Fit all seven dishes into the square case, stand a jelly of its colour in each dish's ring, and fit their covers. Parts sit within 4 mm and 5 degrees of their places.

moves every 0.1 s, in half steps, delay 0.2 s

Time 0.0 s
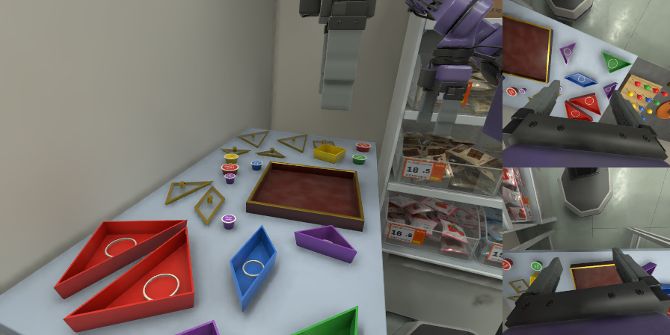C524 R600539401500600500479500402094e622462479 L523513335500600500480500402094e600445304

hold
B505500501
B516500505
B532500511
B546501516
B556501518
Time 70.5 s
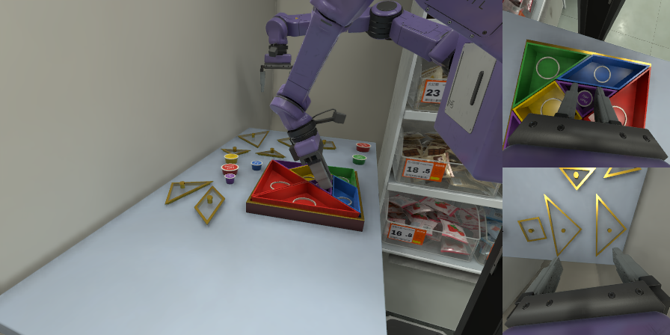C524 R524539523500600500401500510094e604479499 L547577406546588486472500404032e543467360

L458432510506518517500e522462482
L429446519512530530500e522468491
L409472527516540537500
L395494532520544541500
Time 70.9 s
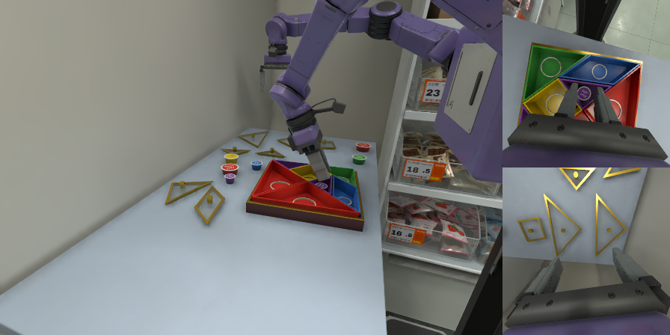C524 R524539523500600500401500510094e604479499 L544570406542589485468500405033e545463358

L390502535523546542508
L388502535528546542500
L391500536531548540500
L392500538534548537500
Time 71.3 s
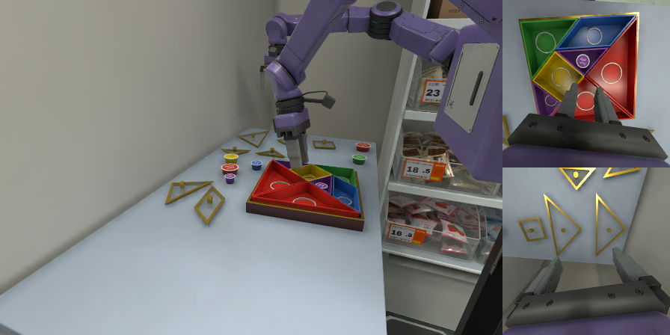C524 R524539523500600500401500510094e604479499 L528566411518598489446500416033e547460359

L393500540537546533500
L393500540538546532500
L395500541541546529500
L399500544544548525500e437552435
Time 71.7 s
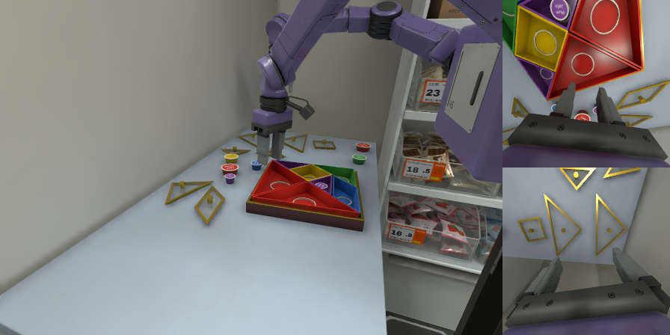C524 R524539523500600500401500510094e604479499 L509566418495600506425500434041e545461356

L404508541543546523500e430570430
L418530532538536517500e435582445
L439554521529526513500e447584466
L466558512517514507500e465568484
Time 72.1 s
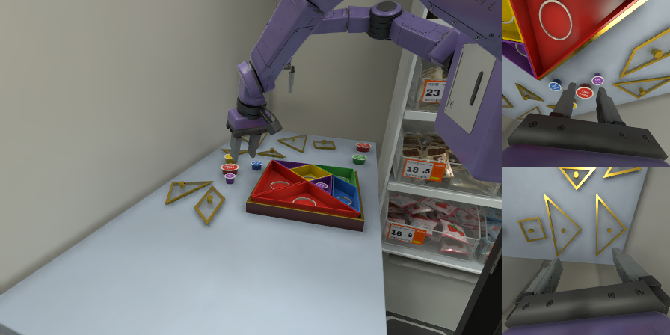C524 R524539523500600500401500510094e604479499 L492566425486594532409501458041e535469347

L486546507509508505500e481544494
L497526504e491522500
L500514500
hold
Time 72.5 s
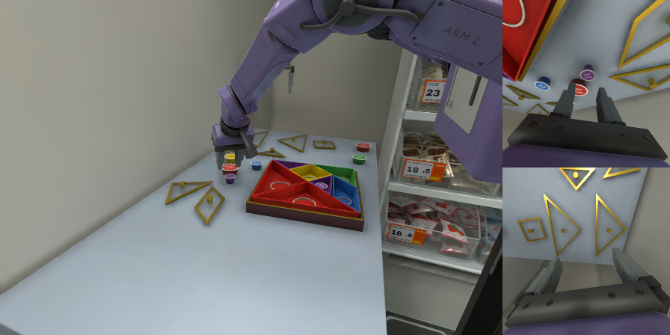C524 R524539523500600500401500510094e604479499 L484574428485588545405500469041e528481342

hold
hold
hold
hold
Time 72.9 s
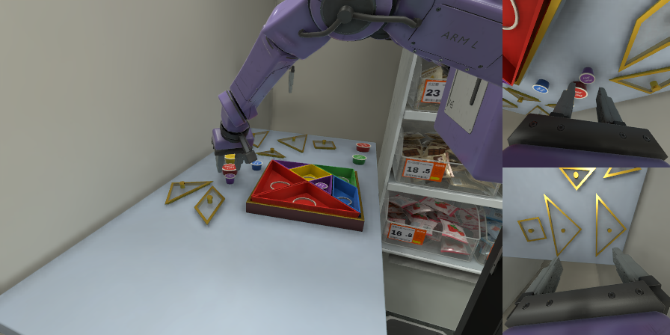C524 R524539523500600500401500510094e604479499 L484576428485588546405500469041e528482342

L501508502
L501518502
L501524502
L500520500
L500512500
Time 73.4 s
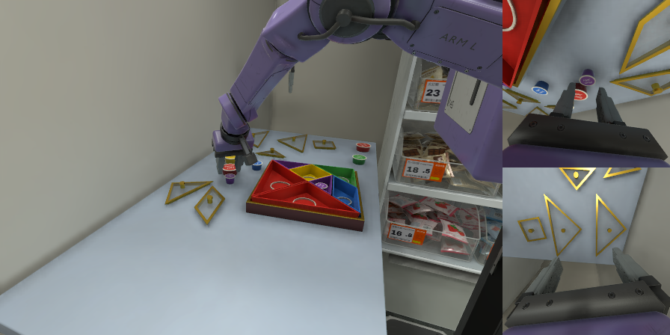C524 R524539523500600500401500510094e604479499 L484578429485588546405500469041e528483343

L502506499
hold
hold
L500500500
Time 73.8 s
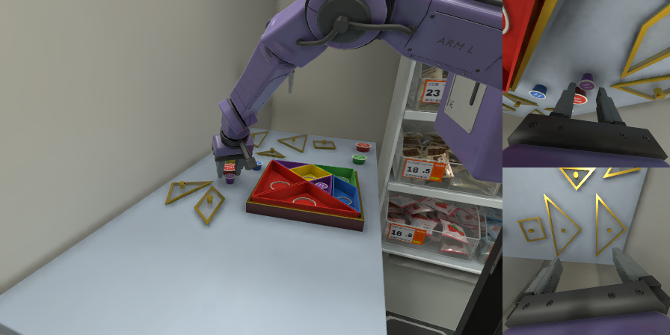C524 R524539523500600500401500510094e604479499 L484580429485588546405500469041e527484344

L500500500500500500486
hold
hold
hold
hold
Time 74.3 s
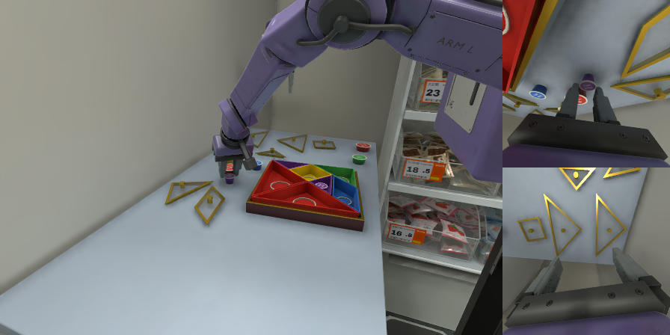C524 R524539523500600500401500510094e604479499 L484580429485588546405500469030e527484344

L500500500
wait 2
L500482500
L504460500
L522426505500508500500
L550408511500518500500
L593420521500536500500
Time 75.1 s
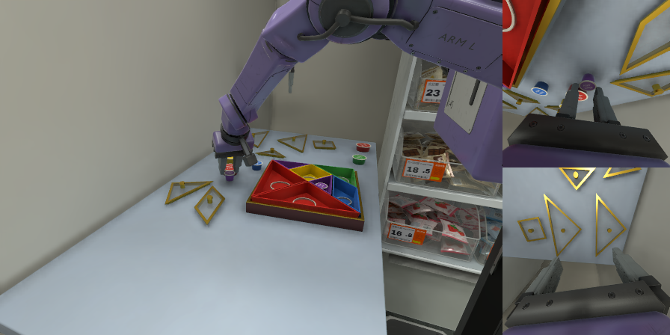C524 R524539523500600500401500510094e604479499 L485577429485588546405500469030e528483343

L628450528500550500500
L653480534500560500500
L658494535500562500500e500500496
L647506532499556498500
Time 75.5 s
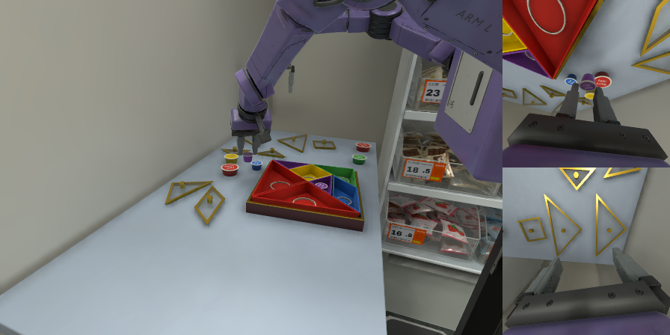C524 R524539523500600500401500510094e604479499 L501564432495588548401500490030e530474339

L627514526499548498500
L587520517501534497500
L552522510502520499500
L521520503
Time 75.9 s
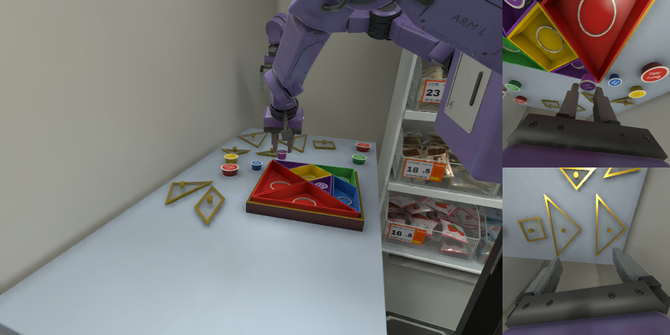C524 R524539523500600500401500510094e604479499 L525565437510588547402500522030e531474340

L509512500500504500500
L503506501
hold
hold
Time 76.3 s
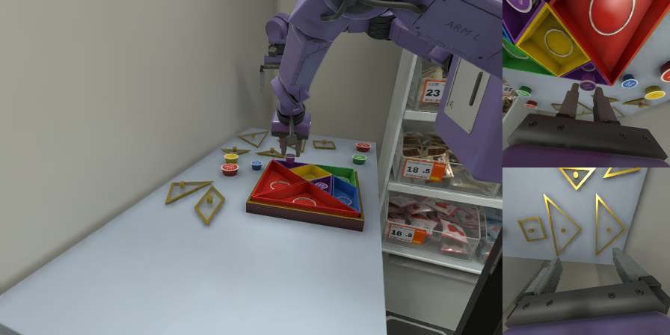C524 R524539523500600500401500510094e604479499 L529568438513588546404500528030e530476341

hold
hold
L500510500
L502520499
L502536499
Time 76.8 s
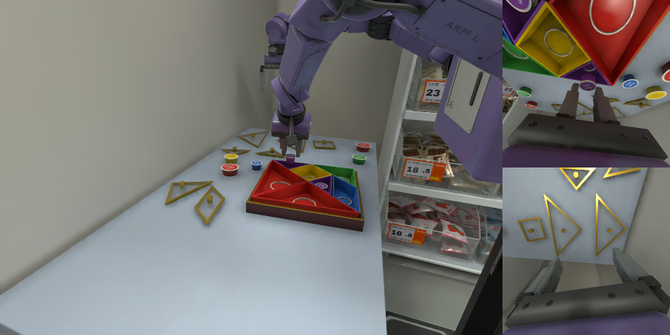C524 R524539523500600500401500510094e604479499 L529569438514588546404500528030e530476342

L502542499
L500538500
L500526500
L500514500
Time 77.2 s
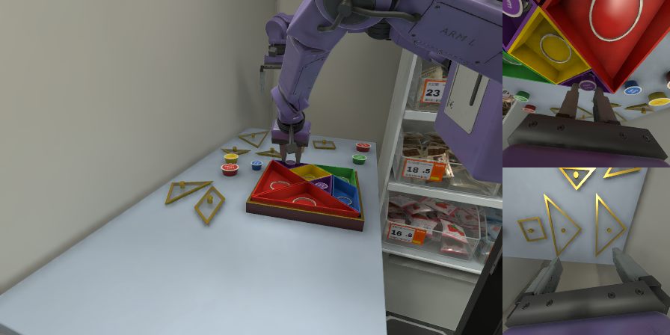C524 R524539523500600500401500510094e604479499 L529574438514588546404500528030e529479343

L500506500500500500503
hold
hold
hold
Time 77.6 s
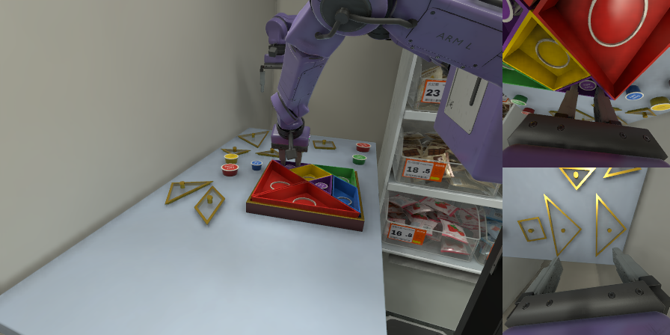C524 R524539523500600500401500510094e604479499 L529577438514588546404500528033e529481345

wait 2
R502500486 L500488500500500500497
R505498464 L499474498
R510496430 L496454493492498502500
R514494402 L491444482483498506500
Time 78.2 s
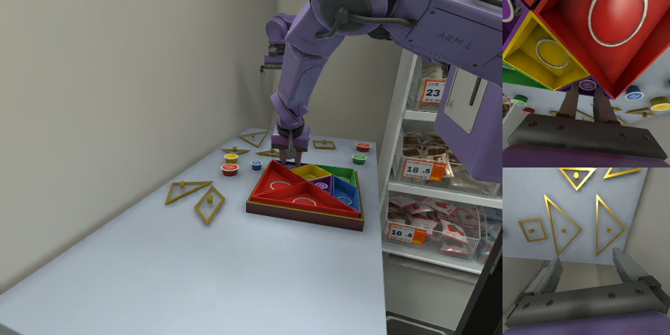C524 R524539522500600500401500510094e604479499 L529576438514588546404500528030e529481344

R517496391 L486456471469496509500
R515498399 L481476462459494511500
R512502425 L477494458453492512503e535468548
R506504453 L476502456453492512533
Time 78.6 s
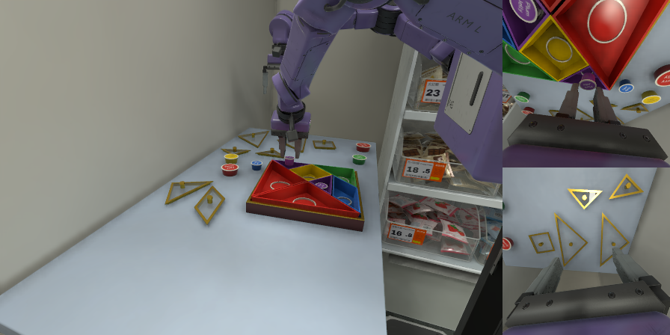C524 R526538506500600501401500510094e609475500 L528568435510593536404500526030e532473345

R503504474 L479504461456494511500
L483504466464494509500
L488506477474496506500
R501500497 L492508484484498504500
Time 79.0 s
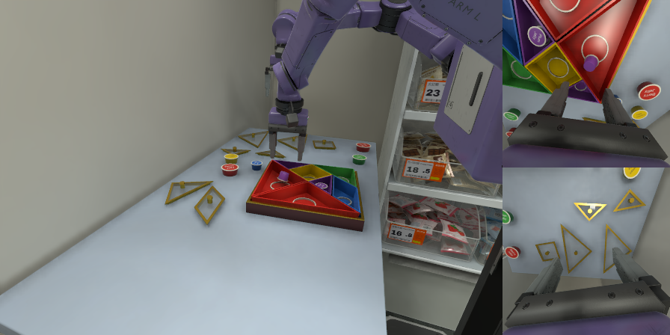C524 R527539498500600500401500510094e611474500 L524569428503599510402500522063e538469352

hold
L498506496496500500500
R500500500 L499502498
hold
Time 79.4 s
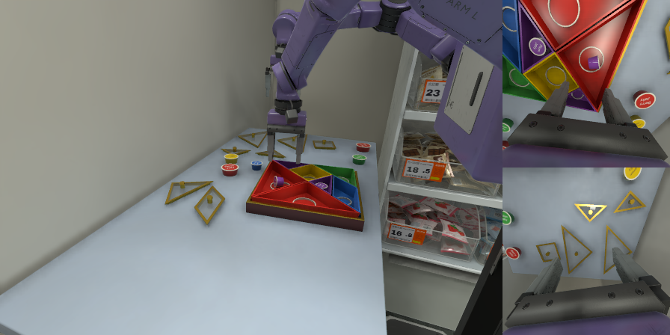C524 R528539498500600500401500510094e611474500 L522570426500600501402500521063e540469357

hold
hold
hold
B504500500
B516500500
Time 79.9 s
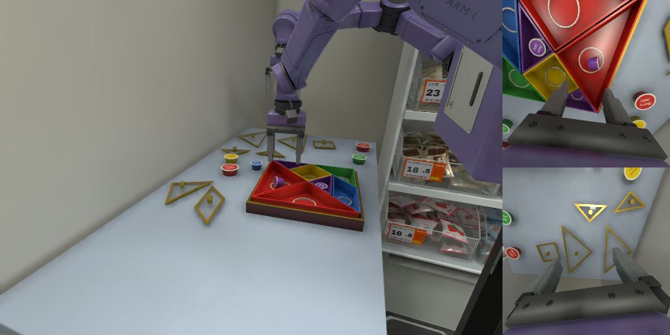C524 R528539498500600500401500510094e611474500 L522570426500600500402500521063e540469357

B532500500
R492504502500500500500 B546500500
B553500500
B554500500
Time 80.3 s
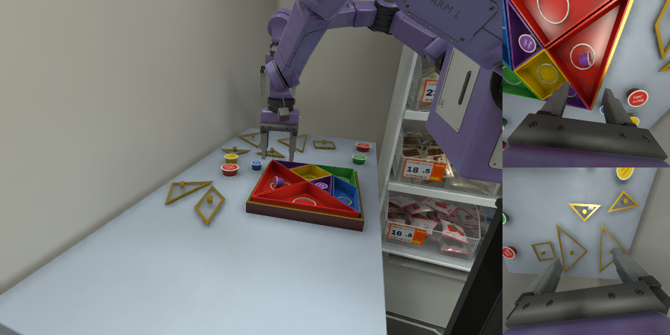C524 R521538500500600500401500510094e605474503 L516569428500600500402500521063e534469359

B548500500
B535500500
B518500500
R508496498
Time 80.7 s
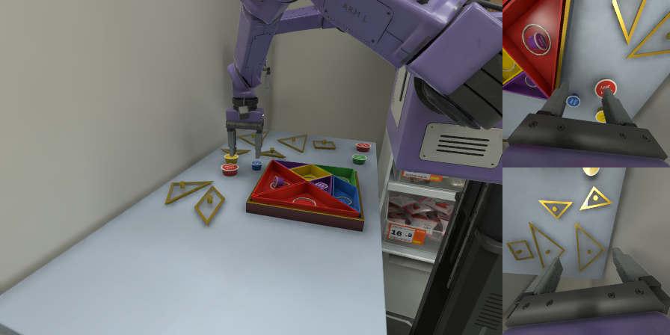C524 R499539509500600500401500510094e585474510 L494570437501600500402501521063e514469367

hold
hold
hold
hold
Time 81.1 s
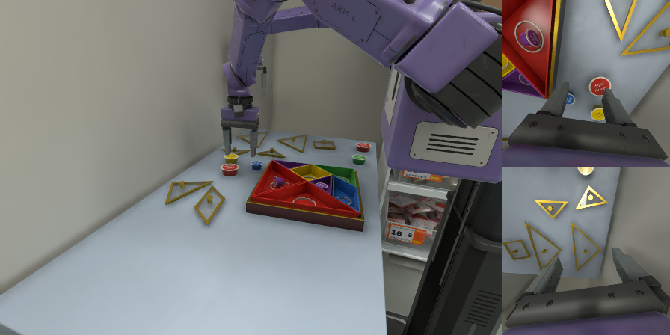C524 R498539509500600500401500510094e581474512 L493570437500600500402500521063e510469369

L487510504
L479516508
L467526514
L460530518
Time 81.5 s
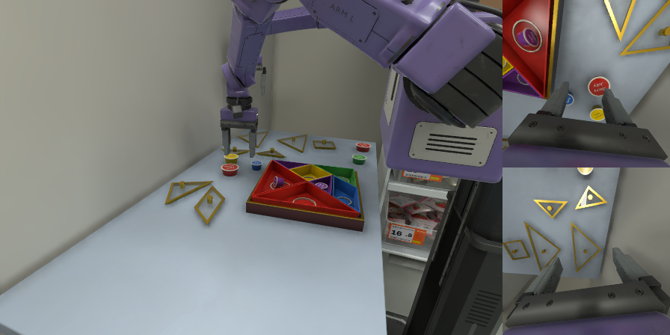C524 R498539510500600500401500510094e581474512 L492571438501600500402501521063e510469369

L461530517
L470522512
L481512507
L490506503
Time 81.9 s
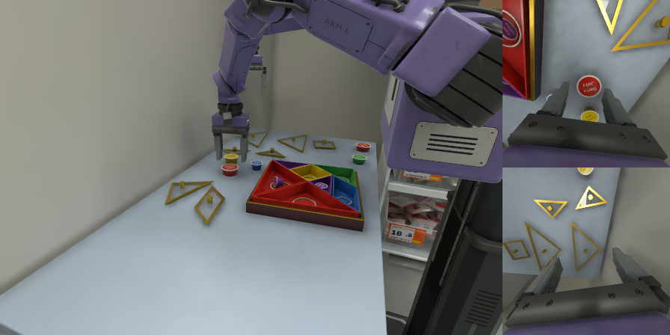C524 R498539510500600500401500510094e581474512 L485575440501600500402501521063e508476372

hold
hold
hold
hold
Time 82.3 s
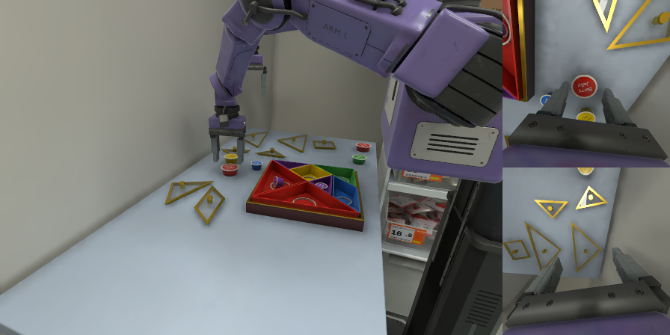C524 R498539509500600500401500510094e581474512 L484577441501600500402501521063e507478373

hold
L504512500
L507524501
L507534501
L503530501
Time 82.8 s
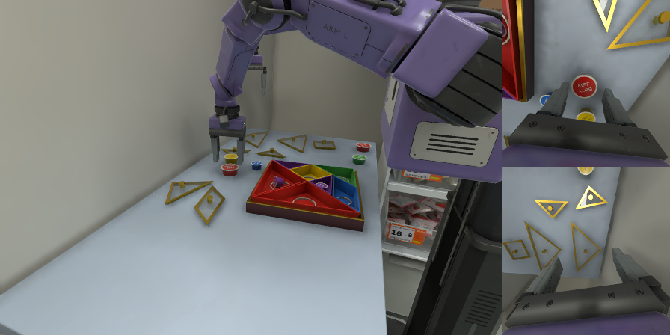C524 R498539509500600500401500510094e581474512 L484578441500600500402500521063e507478373

L500520500
hold
hold
L500500500500500500486
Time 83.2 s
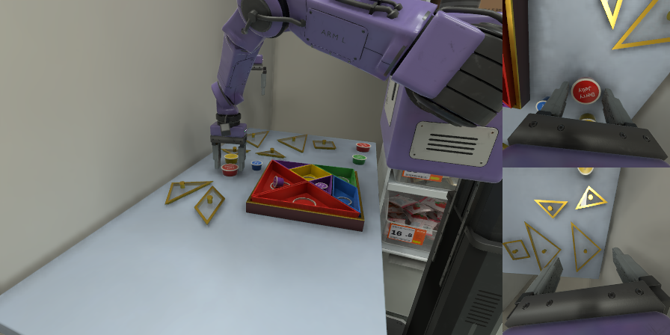C524 R498539509500600500401500510094e581474512 L484582441501600500402501521063e507481375

hold
hold
hold
hold
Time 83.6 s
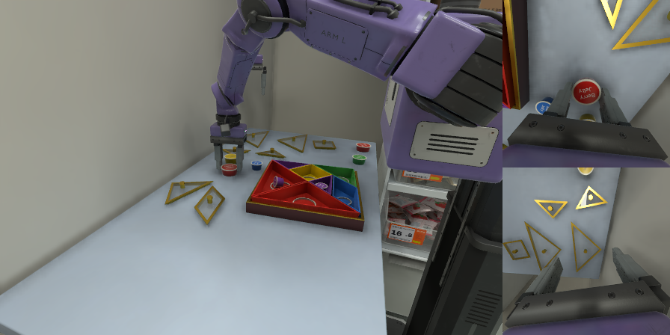C524 R498539509500600500401500510094e581474512 L484583441501600500402501521051e507481375

L502500499500500500497
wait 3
L500482500
L503462496
L517430485
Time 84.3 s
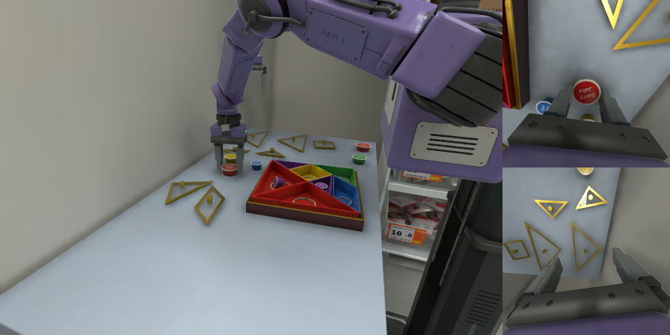C524 R498539509500600500401500510094e581474512 L485583441501600500402501521051e507481375

L542414468500502500500e515424454
L574424443500504500500e523410442
L600452422498506501500e529410437
L617480408498508501500e535418440
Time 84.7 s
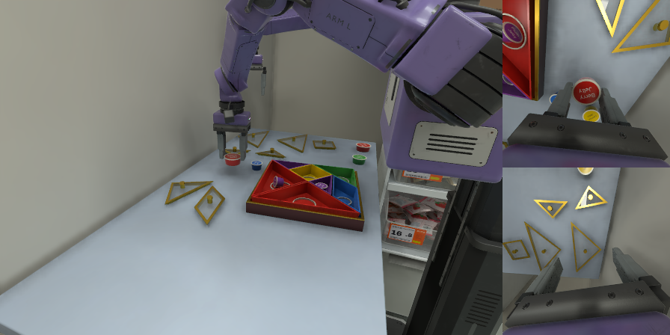C524 R498539510500600500401500510094e581474512 L487573439500600500402500521051e509473371

L622494404500508500500
L613504413499506498500
L596512423499506498500
L567518447
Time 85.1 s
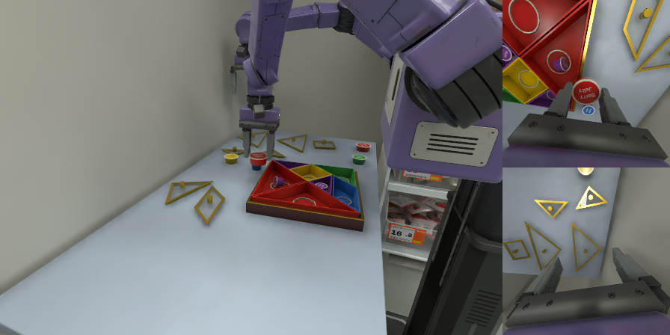C524 R498539509500600500401500510094e581474512 L507567423499600501403499526051e514459361

L541520466
L520516486
L508510494
hold
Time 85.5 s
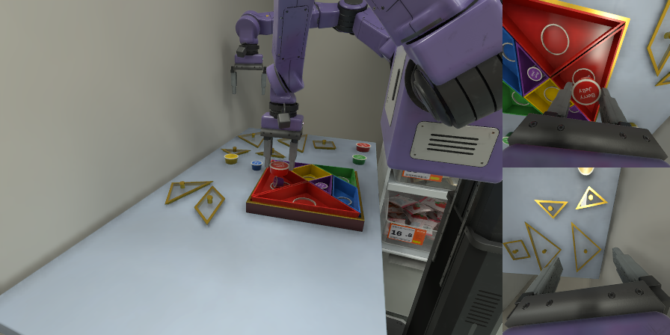C524 R498539509500600500401500510094e581474512 L519570414500600500404499527051e519453358

hold
hold
hold
L502510499
L504522498
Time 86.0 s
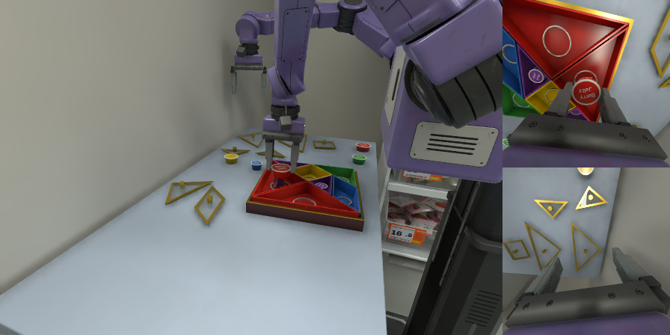C524 R498539509500600500401500510094e581474512 L519571414500600500404500527051e519453358

L504536498
L502542499
L502542499
L498534501499500498500
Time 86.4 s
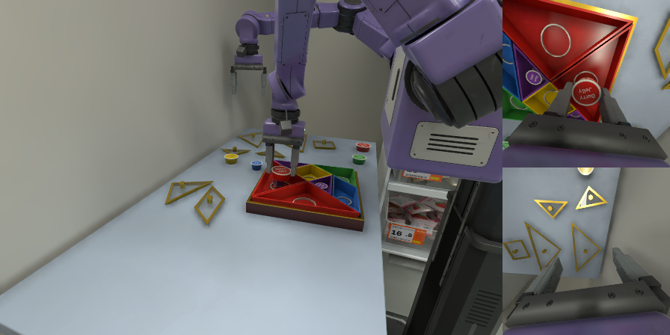C524 R498539509500600500401500510094e581474512 L520574414500600500404500528051e519453360

L496524502499500498507
L496516500500500500510
L496508500500500500509
hold
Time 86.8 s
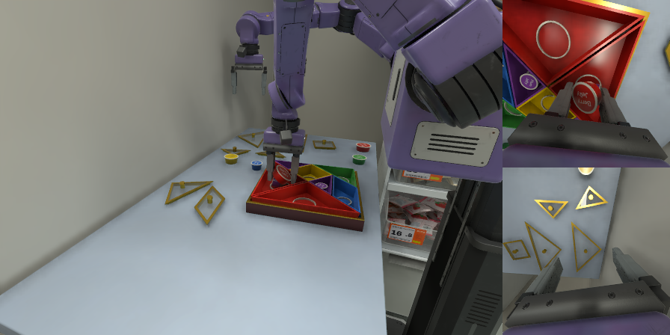C524 R498539509500600500401500510094e581474512 L520578414501600500404501528050e518456364

hold
hold
hold
hold
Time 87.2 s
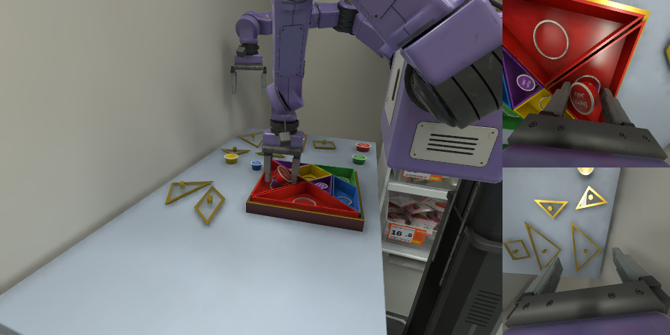C524 R498539509500600500401500510094e581474512 L520579414501600500404501528059e518457364

hold
hold
Le485508487
Le463524469
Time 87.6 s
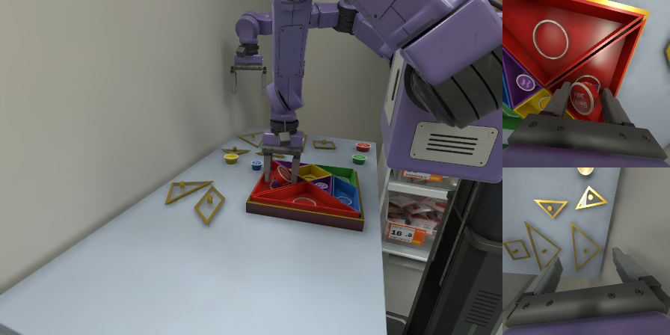C524 R498539509500600500401500510094e581474512 L519579414501600500404501528059e518457364

Le441544453
Le431558443
L499500498e430568441
Le432578440
